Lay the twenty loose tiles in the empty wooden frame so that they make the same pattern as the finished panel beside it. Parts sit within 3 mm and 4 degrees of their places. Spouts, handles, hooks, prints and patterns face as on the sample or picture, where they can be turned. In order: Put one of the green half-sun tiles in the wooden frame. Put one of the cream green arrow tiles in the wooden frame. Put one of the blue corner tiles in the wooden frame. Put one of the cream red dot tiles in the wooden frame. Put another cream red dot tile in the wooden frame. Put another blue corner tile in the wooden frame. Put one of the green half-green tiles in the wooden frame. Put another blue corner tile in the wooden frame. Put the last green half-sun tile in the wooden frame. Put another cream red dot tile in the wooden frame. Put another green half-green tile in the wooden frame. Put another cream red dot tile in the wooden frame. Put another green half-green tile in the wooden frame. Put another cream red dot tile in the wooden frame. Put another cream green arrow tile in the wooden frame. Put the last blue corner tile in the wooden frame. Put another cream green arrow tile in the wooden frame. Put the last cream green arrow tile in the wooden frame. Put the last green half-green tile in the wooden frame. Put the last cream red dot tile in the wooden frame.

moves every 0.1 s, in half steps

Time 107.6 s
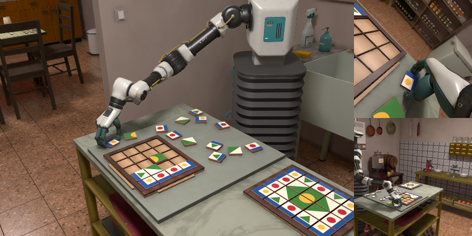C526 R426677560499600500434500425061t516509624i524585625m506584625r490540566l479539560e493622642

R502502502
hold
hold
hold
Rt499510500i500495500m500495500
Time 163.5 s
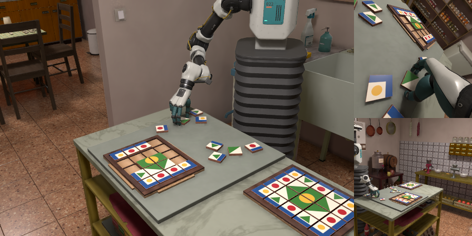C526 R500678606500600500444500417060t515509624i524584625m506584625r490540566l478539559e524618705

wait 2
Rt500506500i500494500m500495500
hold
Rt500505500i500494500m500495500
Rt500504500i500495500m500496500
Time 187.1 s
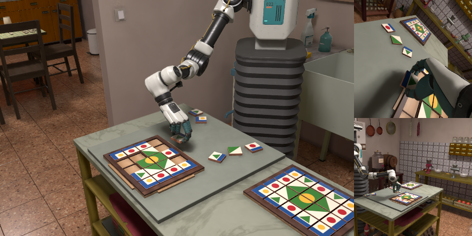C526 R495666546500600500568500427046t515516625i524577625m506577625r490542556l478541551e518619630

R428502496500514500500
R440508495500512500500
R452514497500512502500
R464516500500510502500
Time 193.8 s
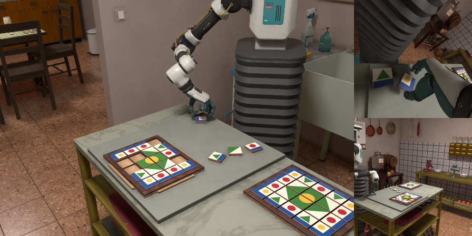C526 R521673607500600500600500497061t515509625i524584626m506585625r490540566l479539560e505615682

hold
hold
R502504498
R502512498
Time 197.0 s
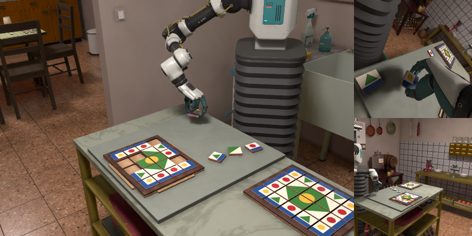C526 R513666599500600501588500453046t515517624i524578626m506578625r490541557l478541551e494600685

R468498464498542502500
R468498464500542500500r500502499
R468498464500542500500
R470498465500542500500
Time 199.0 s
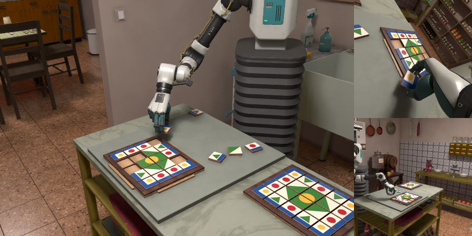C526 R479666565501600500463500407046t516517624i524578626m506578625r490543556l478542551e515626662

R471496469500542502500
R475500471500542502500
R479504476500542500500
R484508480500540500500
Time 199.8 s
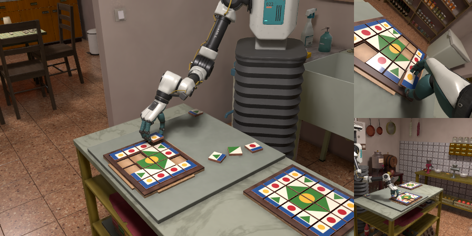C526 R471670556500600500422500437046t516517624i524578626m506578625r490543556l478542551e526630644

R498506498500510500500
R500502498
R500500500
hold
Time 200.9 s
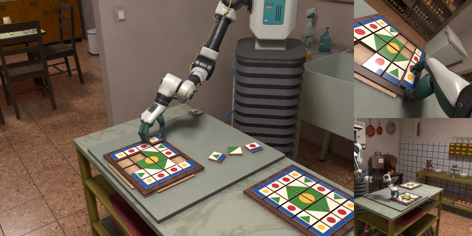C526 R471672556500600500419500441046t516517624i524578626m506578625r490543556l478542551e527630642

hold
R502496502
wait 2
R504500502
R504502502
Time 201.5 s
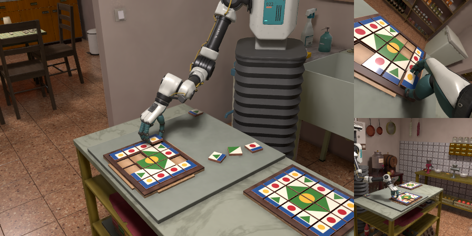C526 R471672556500600500419500441046t516517624i524578626m506578625r490543556l478542551e527630643

R504504502
R504502502
hold
R502498500
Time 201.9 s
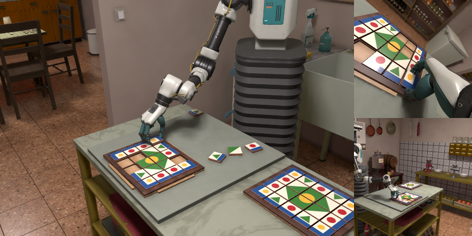C526 R471673556500600500419500441046t516517624i524578626m506578625r490543556l478542551e527630643

hold
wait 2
Rt500506499i500497499m500497499
Rt501500500i500499500m500499500
Rt500498500i500502500m500502500
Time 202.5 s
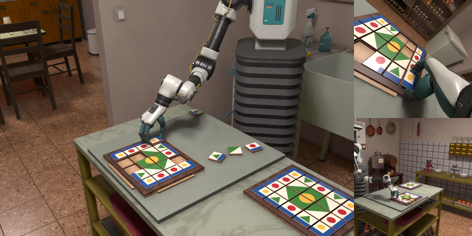C526 R471673556500600500419500441048t516515624i524578625m506578625r490543556l478542551e527630643

Rt500496500i500504500m500505500
Rt500494500i500507500m500507500r500499502l500499501
Rt499495500i500505500m500507500r500500504l501497503
Rm500503500r500499504l501498505
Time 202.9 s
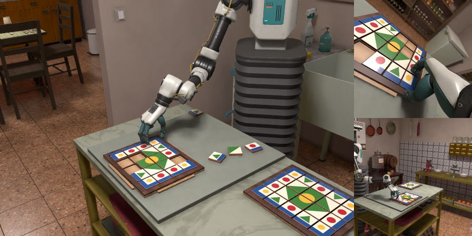C526 R471673556500600500419500441059t515510624i524584625m506584625r490543558l478540552e527630643

Rr500497504
R502488502r500497504l500500502
R502474502r500499505l500500502
R505464507t500501500m500499500
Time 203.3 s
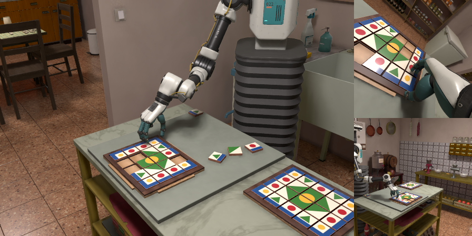C526 R471670556500600500419500441061t515509624i524585625m506585625r490540564l478539557e527630643

R512462515r500500502l500500502
R523470531r500500501
R531482548l501500502
R543492565
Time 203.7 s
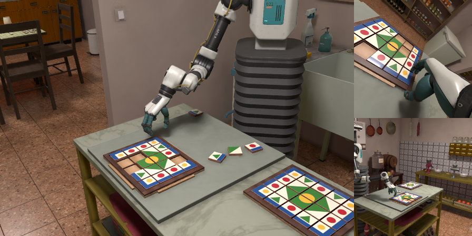C526 R475666563500600500419500441060t515509624i524585625m506584625r490540566l479539559e526631650

R552496580502498500500
R560498591
R564498597
R565498602
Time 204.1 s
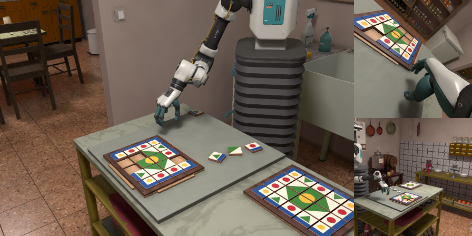C526 R487666582500600500420500440060t515509624i524585625m506584625r490540566l479539559e527633670

R565496602500498500500
R567498602
R566498600
R564498596
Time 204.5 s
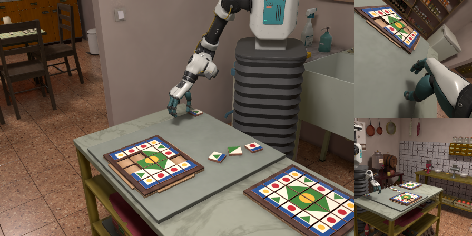C526 R500666602499600500420499439060t515509624i524585625m506584625r490540566l479539559e531628694

R560500591502498498500
R556504580
R547512567500498500500
R540518557500498500500
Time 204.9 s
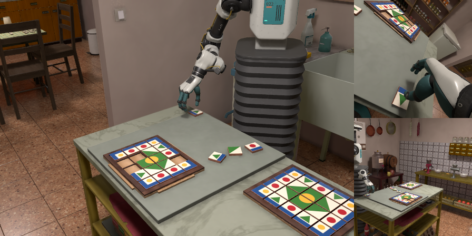C526 R510667619500600500421499439060t515509624i524585625m506584625r490540566l479539559e541622712

R531520544
R525518533
R519518524
R514514516
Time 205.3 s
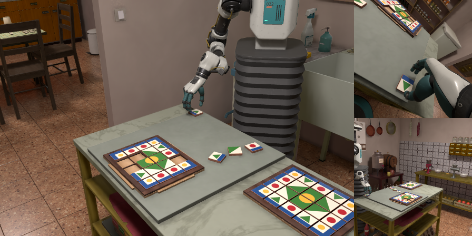C526 R515671625500600500421500438060t515509624i524585625m506584625r490540566l479539559e550618719

R509510507
R506506503
R502502500
hold
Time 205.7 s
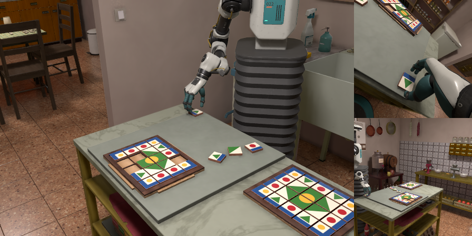C526 R516673626500600500421500438060t515509624i524585625m506584625r490540566l479539559e552618720

R502498498
hold
hold
hold
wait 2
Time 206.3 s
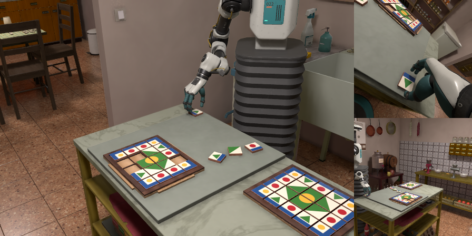C526 R516673626500600500421500438060t515509624i524585625m506584625r490540566l479539559e552617720

R501500494
hold
hold
hold
R502504498
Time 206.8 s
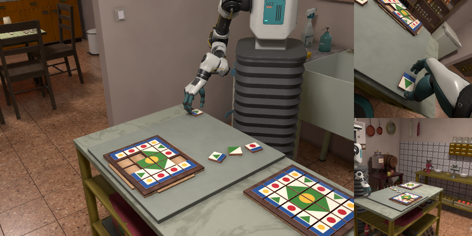C526 R516673626500600500421500438060t515509624i524585625m506584625r490540566l479539559e552618719

R504512498
R502518498
R502518498
R502514496500498500500
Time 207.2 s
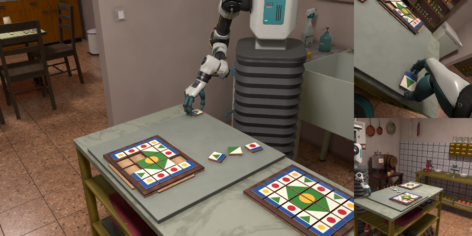C526 R516676626500600500421500438060t515509624i524585625m506584625r490540566l479539559e554619719

R502510496
hold
hold
R502498498
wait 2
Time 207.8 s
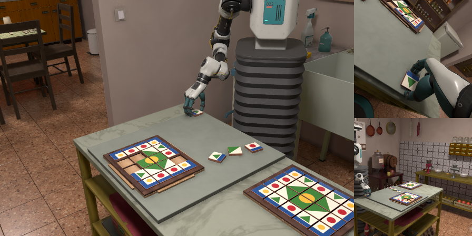C526 R516678626500600500422500438060t515509624i524585625m506584625r490540566l479539559e554619719

Rt500505500i500495500m500495500
hold
Rt500505500i500495500m500495500
Rt500504500i500495500m500495500
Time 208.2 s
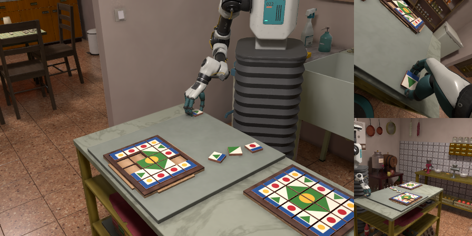C526 R516678626500600500422500438051t515514624i524580625m506580625r490540566l479539559e554619719

Rt500504500i500495500m500495500
Rt500501500i499499500m500499500
Rt500505500i499499500m500498500r500500499l500500499
Rt501510499i499497500m500497499r500500497l500500497
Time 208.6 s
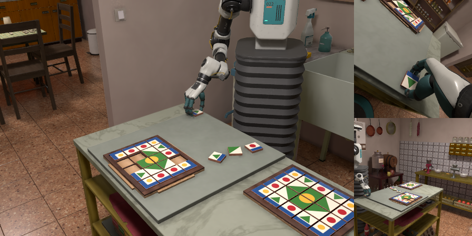C526 R516678626500600500422500438048t515515624i524578626m506578626r490540566l479539559e554619719

Rt501512498i500495499m500495498
Rr500500497l501500497
R500490498t500512499i500492499m500493499r500500497
R500474496i499493499r500500497l501501498
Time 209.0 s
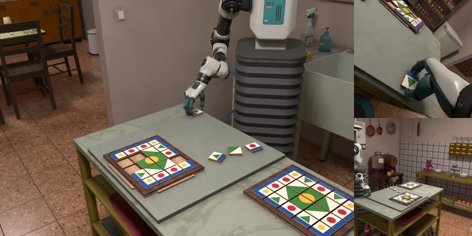C526 R516677626500600500422500438046t515516624i524577625m507577625r490540561l479539555e554619719

R502462496r500500497l500500498
R502458498
R502462498t501513498r500501497l500500498
R502466498
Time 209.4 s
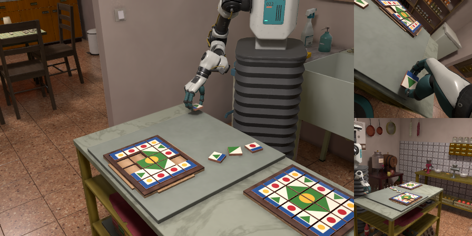C526 R516669626500600500422500438046t515516625i524577625m507577625r490540558l479540553e550617720

R502472498
R502478496t501512498r499501499l500501499
R502482496
R502484496
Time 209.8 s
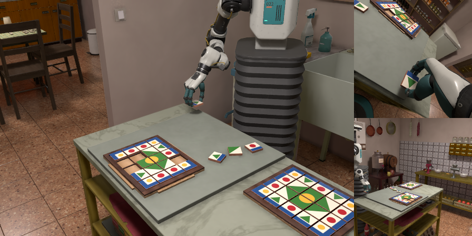C526 R516666626500600500422500438046t515516624i524577625m507577625r490541557l478541552e548616721

R502488498r500501499l500501499
hold
hold
hold
B501501504
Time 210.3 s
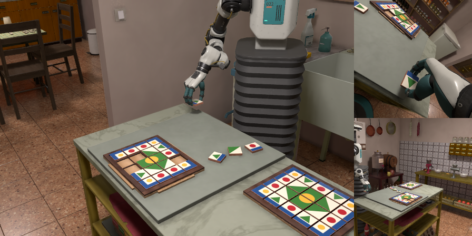C526 R516665626500600500422500438046t515516624i524577625m507577625r490542556l478542551e547615721

B505503516
B510507532
B514510547
B517513558
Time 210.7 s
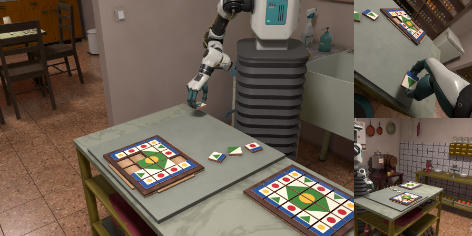C526 R520665615500600500428500431046t515516624i524577625m507577625r490542556l478542551e544616711

B520515566
B521516569
B519515565
B517513558
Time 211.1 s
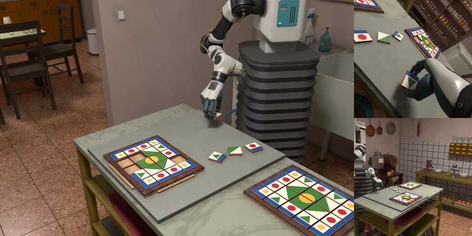C526 R536665588500600500443500418046t515516624i524577625m507577625r490542556l478542551e540616688

B513510547
B509507533
B505503517
hold
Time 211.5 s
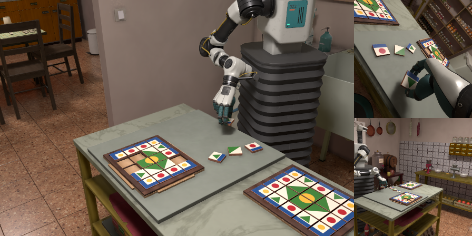C526 R546665576500600500452500412046t515516624i524577625m507577625r490542556l478542551e538615676

hold
hold
hold
hold
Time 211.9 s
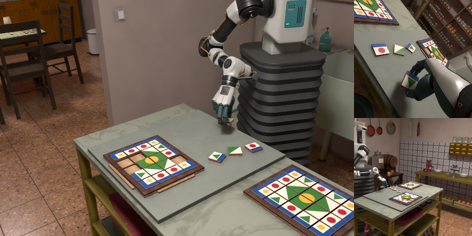C526 R545665577500600500452500412046t515516624i524577625m507577625r490542556l478542551e538615676

Ri500495499m499494498r500501499
hold
hold
hold
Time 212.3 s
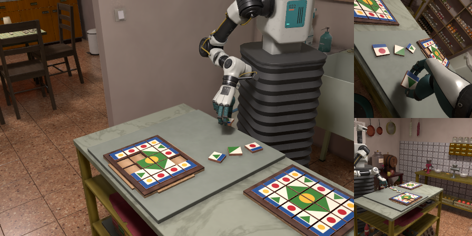C526 R546665576500600500452500412046t515516624i524577625m506577625r490543556l478542551e538615676

R492498485500506500500
R477498467500512500500
R459498447500520500500
R445500436502524500500
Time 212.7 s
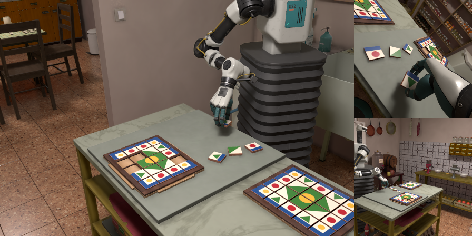C526 R541665571500600500446500416046t515516624i524577625m506577625r490543556l478542551e529615668

R434498424500528502500
R428498420500528502500
R426496420500526502500
R422496421500522500500
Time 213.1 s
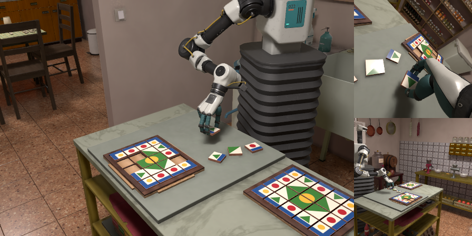C526 R526665556500600500431500428046t515516624i524577625m506577625r490543556l478542551e512610648

R421496427500520500500
R419498431500518502500
R416498439500514502500
R414498442500512502500
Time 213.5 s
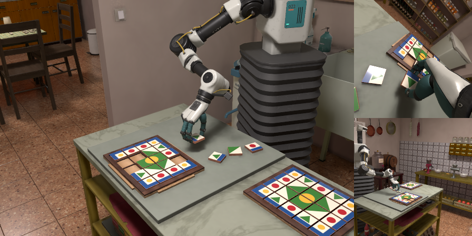C526 R510666542500600500422501437046t515516624i524577625m506577625r490543556l478542551e503601634

R409496448500508502500
R406498454500506500500
R402498459
R399498463
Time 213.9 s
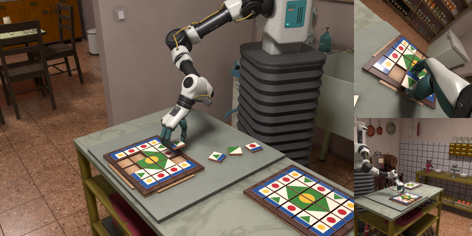C526 R490666532501600501420501440046t515516624i524577625m506577625r490543556l478542551e499595625

R393498468
R390496472t500513498i500494500
R392496476
R400498479
